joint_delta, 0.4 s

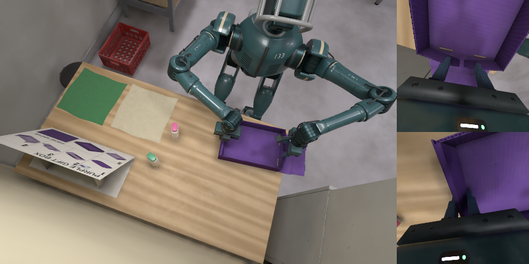R joints 102 20 -100 89 -79 84 -118, 472 -45 846, 0 0 -100, -11 99 0, 20. L joints 123 49 -120 107 -71 80 -33, 441 233 884, 1 0 -100, -99 -11 -1, 56. Torso joints 251. Base. Camera 867 -98 1883, -34 -6 -94, -32 94 5

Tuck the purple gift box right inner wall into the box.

R494506500502499492497490 L497499499498500498498501 B500500500
